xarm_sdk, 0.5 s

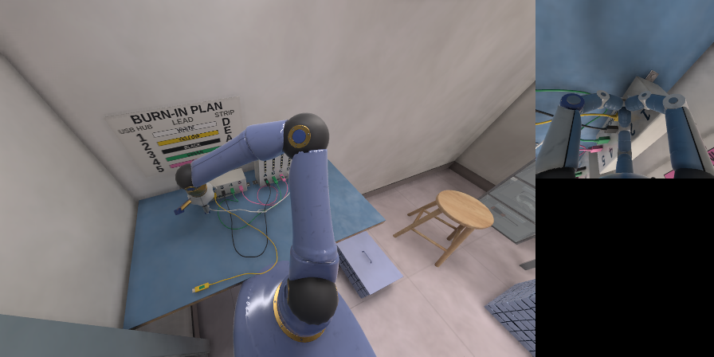R 506 196 830, 38 0 -92, 92 0 38, 5, tips 0 -12 131, 8 5 131, -9 5 131. Base. Camera 15 122 1418, 64 -25 -73, -37 -93 0
arm.set_servo_cartesian([505.7, 195.8, 830.5, 157.4, -0.3, 89.9])
arm.set_gripper_position(29)
arm.move_thumb(0.0, -11.8, 131.5)
arm.move_index(8.3, 4.7, 131.1)
arm.move_middle(-8.8, 4.9, 130.9)
base.move(0.0, 0.0, 0.0)

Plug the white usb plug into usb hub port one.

arm.set_servo_cartesian([515.7, 196.1, 824.6, 157.2, -0.3, 90.0])
arm.set_gripper_position(34)
arm.move_thumb(0.0, -11.0, 133.2)
arm.move_index(9.7, 5.9, 133.0)
arm.move_middle(-9.3, 5.1, 132.9)
